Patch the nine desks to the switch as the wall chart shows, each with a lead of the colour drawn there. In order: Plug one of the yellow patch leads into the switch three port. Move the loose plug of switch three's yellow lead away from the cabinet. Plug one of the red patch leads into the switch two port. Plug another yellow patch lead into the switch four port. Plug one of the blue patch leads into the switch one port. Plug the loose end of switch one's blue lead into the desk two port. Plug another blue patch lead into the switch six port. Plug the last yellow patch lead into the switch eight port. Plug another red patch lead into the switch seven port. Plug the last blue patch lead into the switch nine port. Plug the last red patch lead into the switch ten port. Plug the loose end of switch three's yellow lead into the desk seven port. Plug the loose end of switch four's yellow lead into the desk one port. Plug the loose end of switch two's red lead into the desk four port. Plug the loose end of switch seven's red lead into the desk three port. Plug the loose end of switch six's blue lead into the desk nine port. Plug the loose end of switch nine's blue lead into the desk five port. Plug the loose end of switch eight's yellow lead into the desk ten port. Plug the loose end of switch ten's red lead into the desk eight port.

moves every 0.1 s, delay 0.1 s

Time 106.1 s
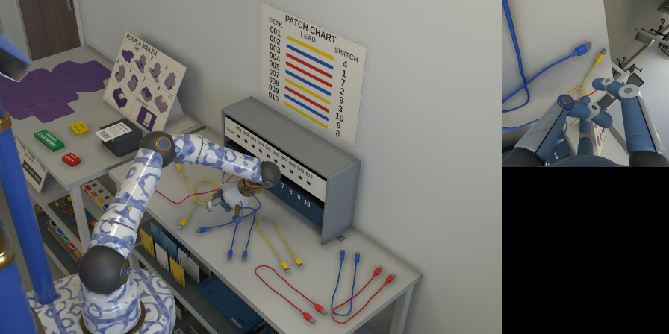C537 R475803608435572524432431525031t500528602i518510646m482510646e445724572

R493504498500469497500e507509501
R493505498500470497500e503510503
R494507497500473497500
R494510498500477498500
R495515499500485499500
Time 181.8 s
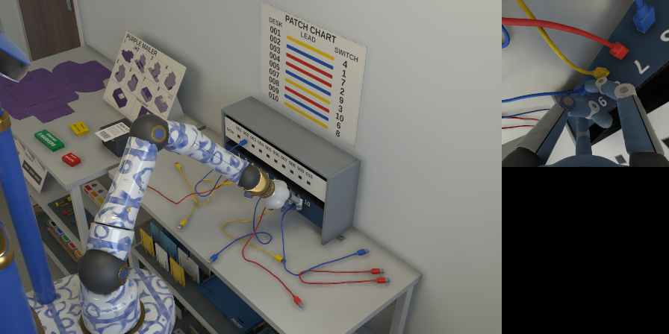C537 R535801607554575539556434549019t500528602i512501641m488500642e443703559

Ri483499492m518498490
hold
Rm519500490
Rt500500501m518501491
Rt500500502
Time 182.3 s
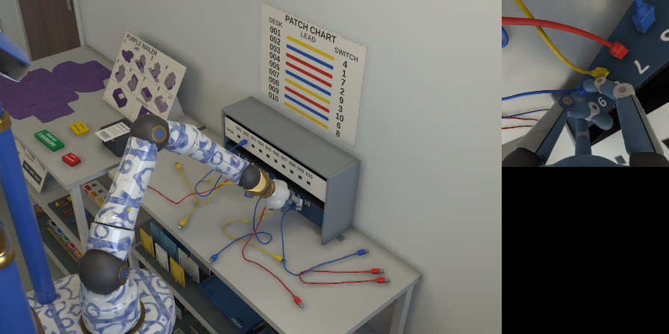C537 R535801608554574539556433549019t500528601i512499641m488498642e443703559

hold
hold
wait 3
R503502503502500499500
R505503505503500497500
R507503506505499494500
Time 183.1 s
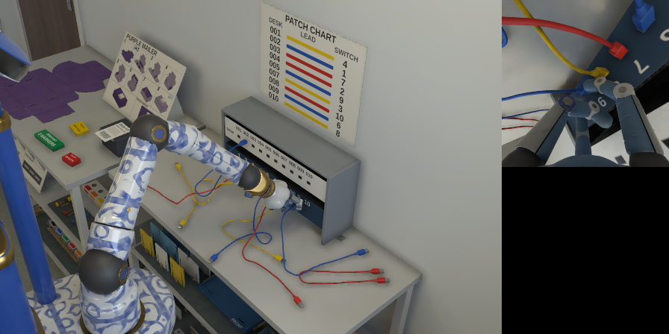C537 R535801608555574540556433549019t500528602i512498641m488498641e442704559

R510502507506499492500
R511501509504500494500
R512500510
hold
hold
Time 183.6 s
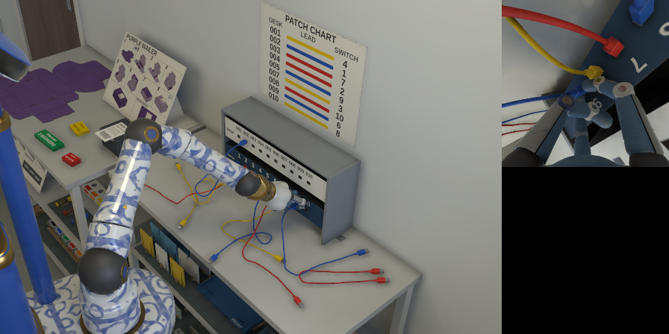C537 R539800610560566545549425544020t500528602i512495639m488495640e437711567

R501502501t500500498
R498502498
R495503496
R494502495i483501493m518501492
R495501496i483498491m519498490
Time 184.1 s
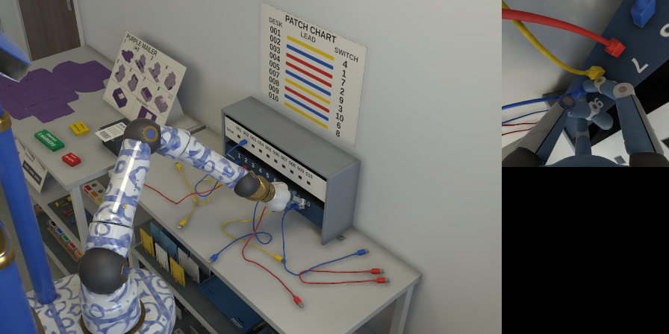C537 R538801610561566545549425544019t500528600i512499641m488500642e436711567

hold
hold
hold
Rt500500502i500502497m501501497
Ri508505499m492505499
Rt500500499
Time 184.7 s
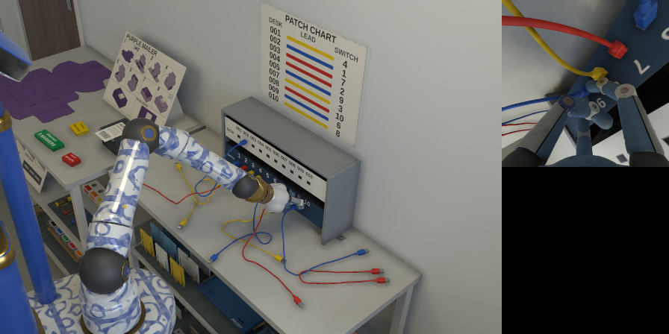C537 R537801609561566545549425544021t500528602i513503642m487504643e435711568

Ri509503498m492504498
Ri509503498m496502500
Ri511502499m500500501
Rt500500501i510501503m502499502
Ri506498504
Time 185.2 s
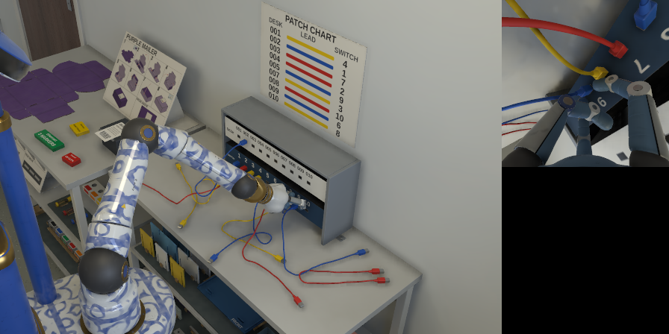C537 R537801608561566545549425544034t500528600i522509638m479507642e435711567

Rt500500502i498493503m502499500
Ri494491502
R500502501
Ri495492501
Ri499495501
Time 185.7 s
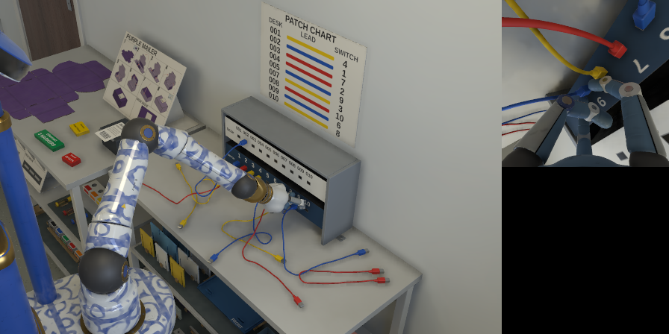C537 R536801609561566545549425544027t500528602i516504642m481506643e435711567

R498501499499500501500i504500501
R496501497498499503500i510504499
R494501496498499505500i508504498
R493500495498499505500i508504498
R493500495498499506500i510503499
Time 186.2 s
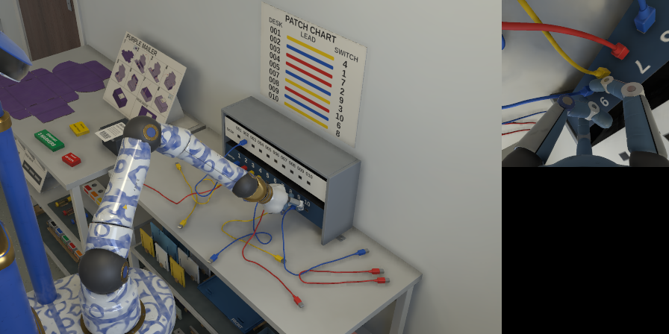C537 R535801607557569544552428546029t500528602i518507640m482506643e437708565

R493500495498499506500i510502500
R495499495498499504500i509501503
R496499496499499503500i496499503m501500501
Ri490499502
Ri489500502
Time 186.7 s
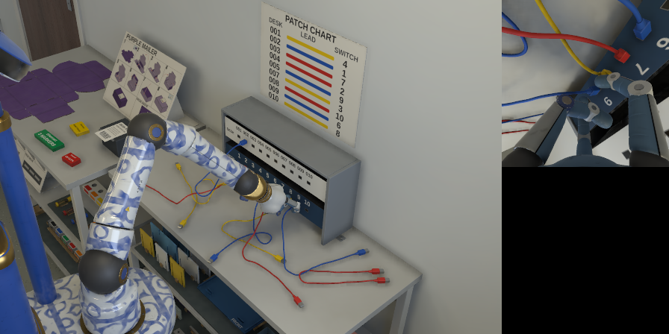C537 R531801605551575543557434548034t500528602i525509642m482506643e441701558

R500500500i490499502m502501502
Ri495499502m502502502
Ri492496501m510498501
Ri491495500m510496499
Ri490495499m511495498
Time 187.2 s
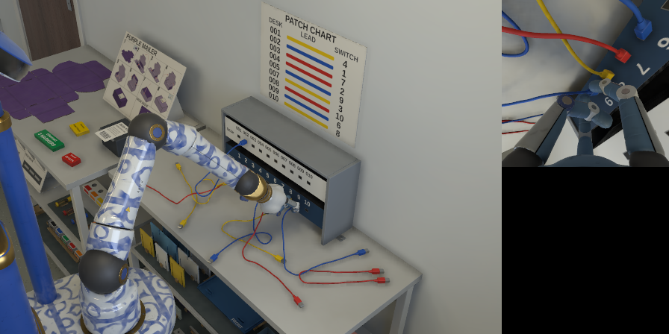C537 R531802605550575543557434548022t500528602i512507645m487507646e442701557

Ri492495498m512494496
Ri489494495m512494495
Ri486493493m514495494
Rt500500499i484494492m516495492
Rt500500498i482494490m518495490
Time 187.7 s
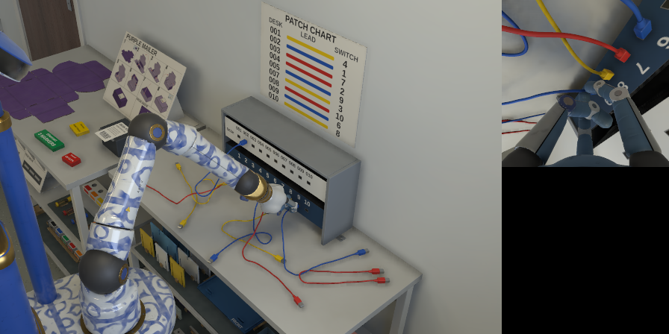C537 R532801605551575543557434548015t500528602i508503646m491503646e442701557

Ri481495488m520496488
Ri480496488m520497488
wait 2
R502501501501500499500
R504500502503500496500
R506500504504500495500
R507500505505500494500
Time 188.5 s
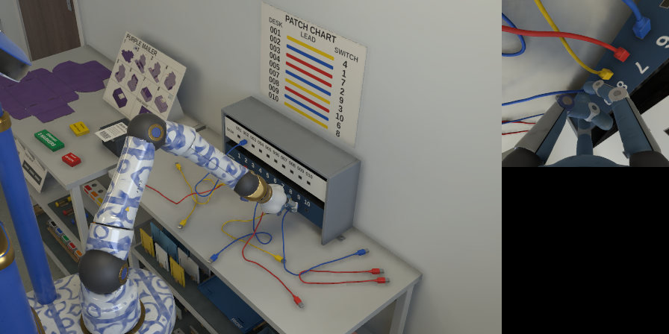C537 R532801605552573545555431547014t500528600i507501645m492502645e440702559

R508500506505500494500
R509500507505500494500i491506497m511505497
R510501508505500494500i488509497m515508496
R511501509505500494500i487509497m517507496
R509501509504500495500t500500501i486508498m517506497
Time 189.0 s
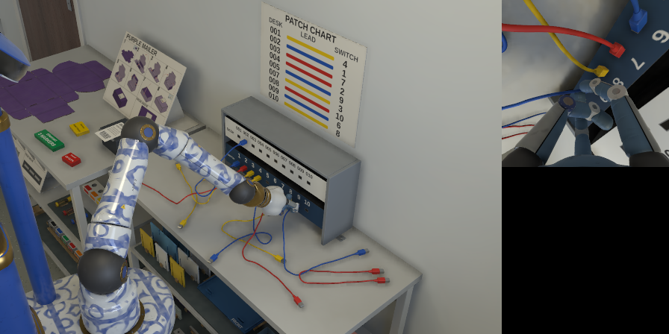C537 R534800606559563550548423541016t500528600i508494642m492495642e435709566

Ri485507498m516507498
R504503504501500499500t500500502i484507499m516507498
R500504501
R497505498
R496505497
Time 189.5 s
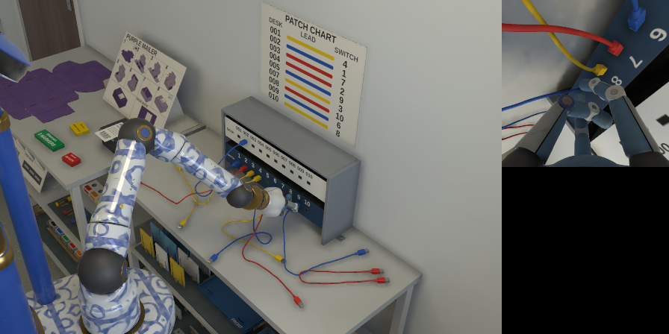C537 R534800606561559552545420538016t500528602i508495645m492495645e433711568

R498504499t500500499i492510497m508509497
R500503500t500500498i493513497m508512497
Ri493513496m508512496
Ri489509494m513509494
Ri491507495m509507495
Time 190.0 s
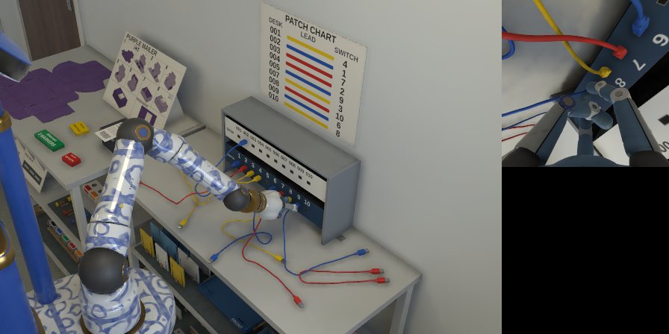C537 R532801605561559552545419538017t500528601i508507646m491506647e431712569

Rt500500501i505510499m495510499
Rt500500502i506507499m494509499
Ri511503500m492506500
Ri518498503m485503503
Ri509497503m481500505
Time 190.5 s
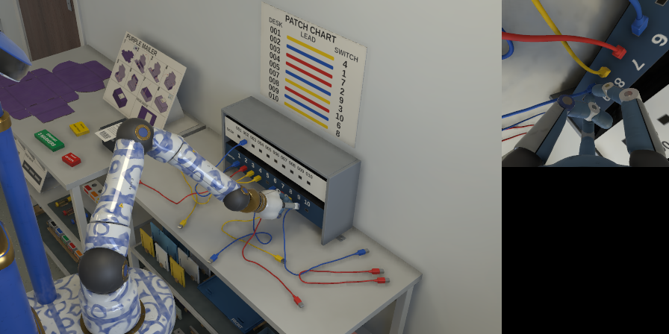C537 R532801605562559552545419538028t500528602i512515644m490514643e431712569

Rt500500498i502497502m493497503
Ri496498502m502496501
Rm507497499
Ri498499500
hold
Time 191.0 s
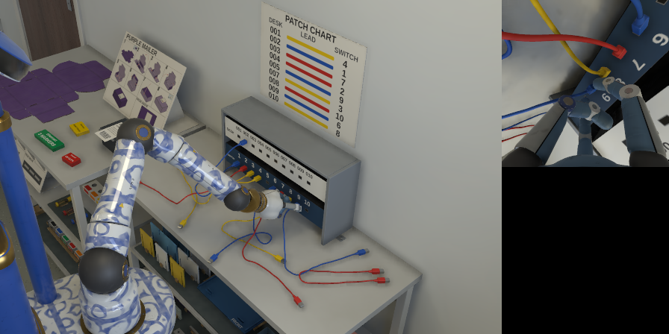C537 R533801605562559552545419538033t500528600i519511647m479511647e432712569

Rt500500501
Rt500500502
hold
R496494497
R490486492
R489480481500501501500
R493479470499504501500
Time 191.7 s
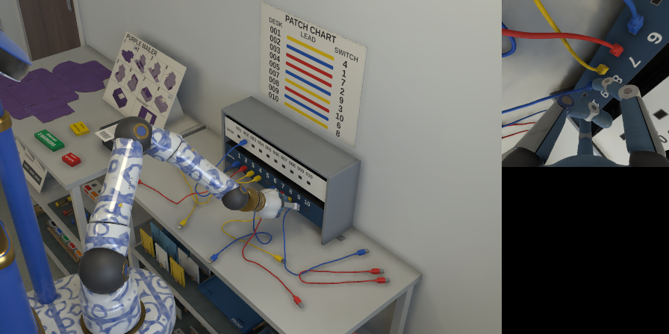C537 R531798604562559552545419538031t500528602i518511647m481511647e430709567

R506486461498507502500e501481484
R518495455498509503500e513489488
R528502452497511504500e523494490
R533504452497512504500e528497490
R535504454498512504500e531499489
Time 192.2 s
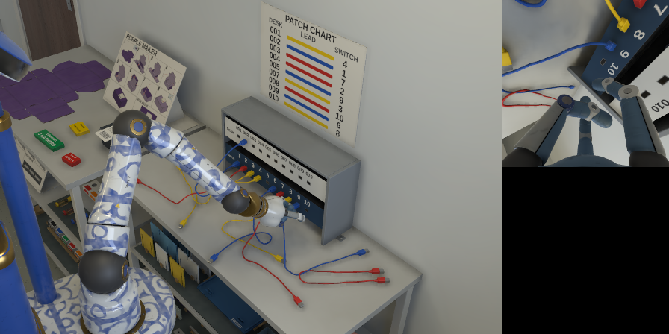C537 R536793582565563542553422534031t500528602i518511647m481511647e434700559

R536505456498512504500e532500488
R538505457498512504500e534502486
R540505459498512504500e536504484
R544508466498512504500
R548511474499513504500
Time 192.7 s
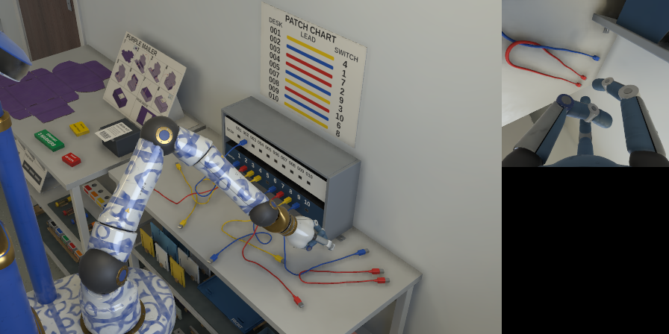C537 R557796559567570525566428524031t500528602i518511647m481511647e452701552

R551512484499512504500e544515477
R553512493500511503500e537530495
R549514499500510502500e527549519
R543517502499509502500
R532519503499506502500
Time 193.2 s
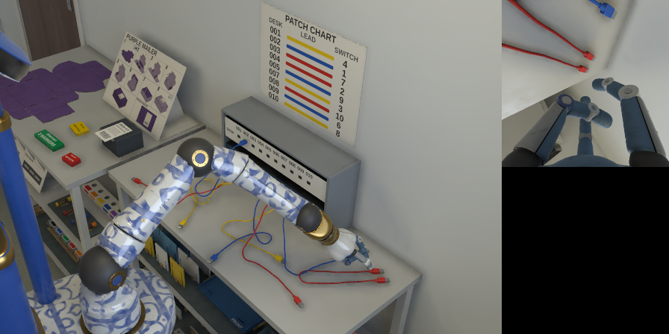C537 R583804550565575509575434509031t500528602i518511647m481511647e472715549

R517521502500503501500
R506517502
hold
hold
R499500501
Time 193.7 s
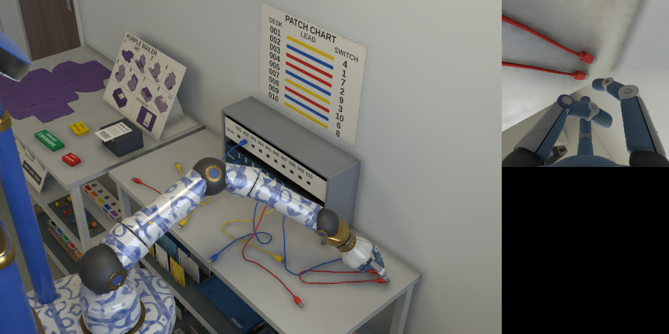C537 R592812550564577504577436505031t500528602i518511647m481511647e478730552

hold
R500500500
R500501500
R499505501500501500500
R498510501500502500500
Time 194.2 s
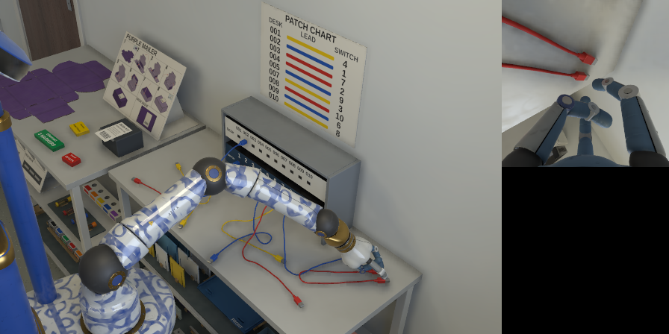C537 R592813550564577504576436505031t500528602i518511647m481511647e478730552

R498515501
R499517501500501500500
R499513500
R499509500
hold
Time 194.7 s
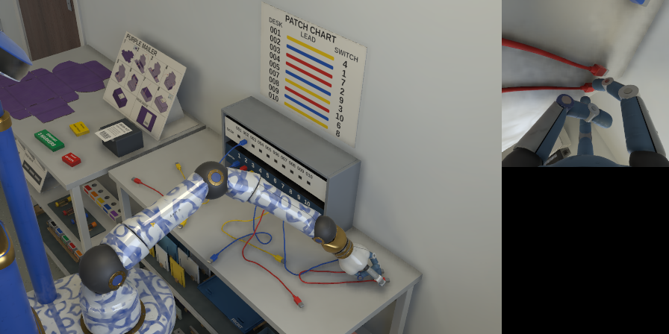C537 R591820551564577503577436504031t500528602i518511647m481511647e479734553

hold
hold
Ri494496501m506496501
R500500500i487492493m513492493
Ri487492493m513492493
Ri487493492m513493492
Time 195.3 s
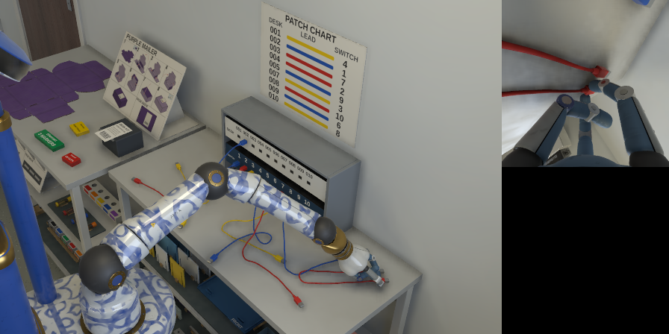C537 R591821551564577503577436504022t500528602i513506645m487506645e479735553

Ri486495492m515496492
Ri485497492m516498492
Ri485498492m515499492
hold
hold
Rt500499498m515499493
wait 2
R499488500
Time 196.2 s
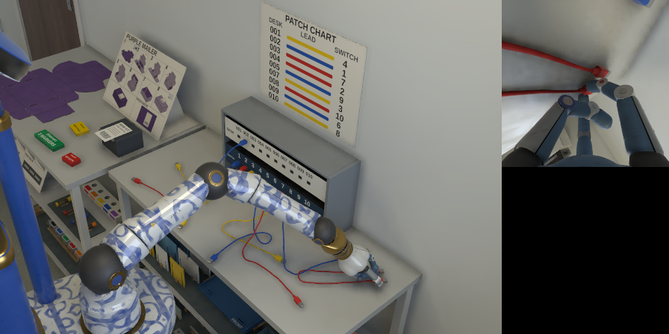C537 R591821551564577503576436504019t500527601i512503644m487504643e479735553

R497476500
R486467499500498500500
R475463498500495500500
R462462498500492500500e475441484
R453463497500490501500
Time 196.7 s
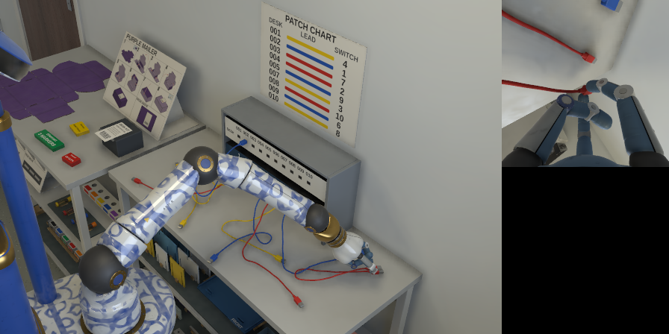C537 R584806551565576506576435507019t500527600i512503644m487504643e474722553

R449465497500490501500
R448465498500490501500
R448466497500489501500
R448467498500489501500
R447469502500489501500
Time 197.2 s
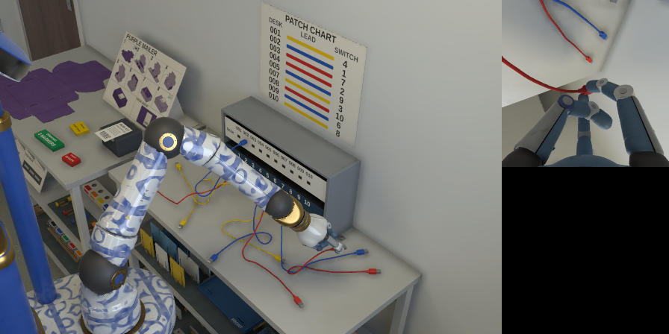C537 R557786549562576519573435521019t500527600i512503644m487504643e455692537

R449475510500488501500
R458491526500487501500
R470509541500487501500
R480522551500487501500
R486527552500489500500
